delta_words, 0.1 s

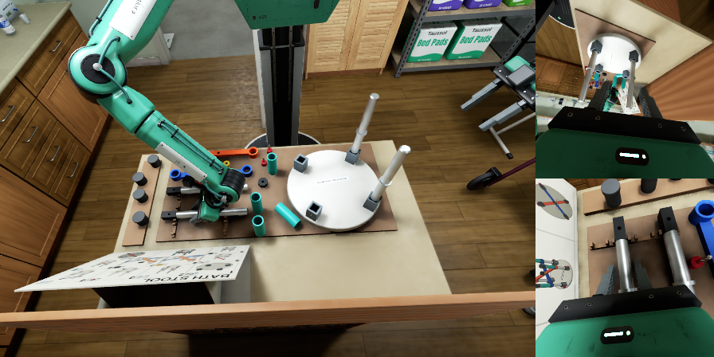R -270 736 351, -67 75 -2, -4 0 100, 35. L 460 452 450, -63 76 -14, 22 0 -98, 56. Base. Camera 766, -5 84 54, 100 5 0

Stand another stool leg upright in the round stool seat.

R right 0 tipaway 0 L right 0 B500500500
